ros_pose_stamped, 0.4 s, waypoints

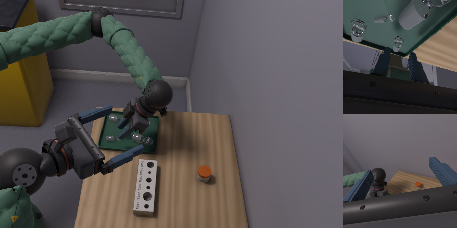R 659 -158 409, 79 60 -12, 60 -80 -4, 110. L 635 111 60, -54 -7 -84, 15 -99 0, 35. Camera 698 -588 955, 9 66 -75, 99 -2 11
right_pose: {position: {x: 0.6587, y: -0.1582, z: 0.4086}, orientation: {x: -0.713, y: -0.224, z: -0.625, w: 0.226}}
right_gripper: {position: 0.1100}
left_pose: {position: {x: 0.6352, y: 0.1109, z: 0.0599}, orientation: {x: 0.956, y: 0.070, z: -0.283, w: 0.018}}
left_gripper: {position: 0.0351}

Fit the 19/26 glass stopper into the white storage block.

right_pose: {position: {x: 0.6585, y: -0.1577, z: 0.4087}, orientation: {x: -0.713, y: -0.224, z: -0.625, w: 0.226}}
left_pose: {position: {x: 0.6255, y: 0.1160, z: 0.0203}, orientation: {x: 0.957, y: 0.070, z: -0.282, w: 0.022}}
